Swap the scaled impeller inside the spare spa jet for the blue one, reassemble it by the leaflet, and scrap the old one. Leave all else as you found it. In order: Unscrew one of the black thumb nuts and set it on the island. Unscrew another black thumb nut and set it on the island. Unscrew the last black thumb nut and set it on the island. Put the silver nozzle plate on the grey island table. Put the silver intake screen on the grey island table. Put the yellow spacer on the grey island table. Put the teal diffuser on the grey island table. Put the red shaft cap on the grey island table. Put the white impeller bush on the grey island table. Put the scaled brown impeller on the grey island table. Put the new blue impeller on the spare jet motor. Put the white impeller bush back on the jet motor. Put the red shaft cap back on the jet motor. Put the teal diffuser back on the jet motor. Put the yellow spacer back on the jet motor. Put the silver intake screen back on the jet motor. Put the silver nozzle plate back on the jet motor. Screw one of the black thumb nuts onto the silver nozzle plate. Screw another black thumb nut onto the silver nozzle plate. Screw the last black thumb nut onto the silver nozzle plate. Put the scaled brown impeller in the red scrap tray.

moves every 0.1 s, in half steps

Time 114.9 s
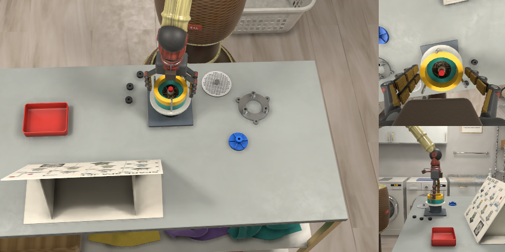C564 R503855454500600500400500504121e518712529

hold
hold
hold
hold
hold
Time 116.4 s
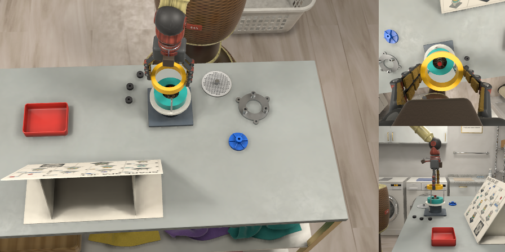C564 R500837455500600500400500504106e518705538

R413476514
R399496518
R397510521
R401526519
R406540519
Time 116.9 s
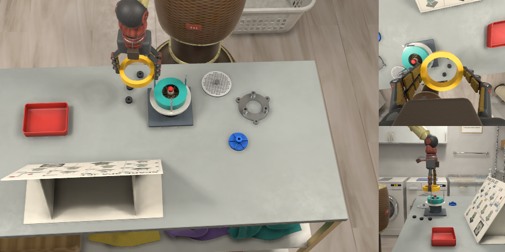C564 R474837459501600500400501504106e507707538

R412552519
R416558517
R420564515
R423566515
R429572515
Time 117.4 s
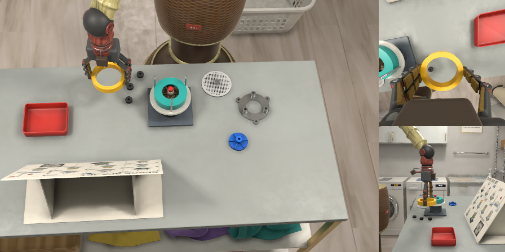C564 R451853462501600501400501504106e493717531

R438578513
R457582510
R478580507
R493570502
R502558501
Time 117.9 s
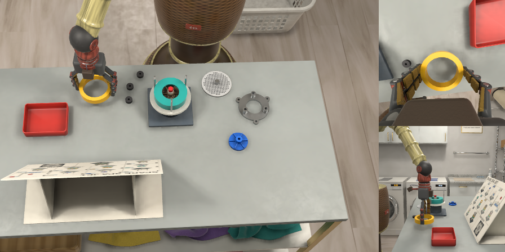C564 R440875464500600501400500504106e483730524

R503540503
R503524503
R502510501
hold
hold
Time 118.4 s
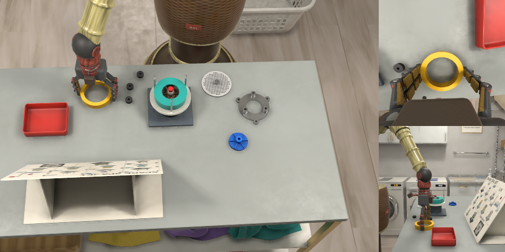C564 R440882464500600500400500504106e481734522

hold
hold
R503498503500500500515
R503496503
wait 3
R502494501
R502482501
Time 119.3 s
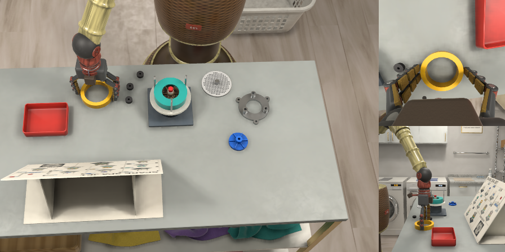C564 R440882464500600500400500504121e481734522

R504466501
R511442499
R520424499
R532410496
R545406494
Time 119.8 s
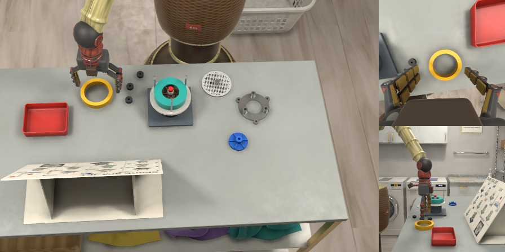C564 R444866464499600500400499504121e487724527

R555406492
R560410492
R569418488
R580430488
R591450487
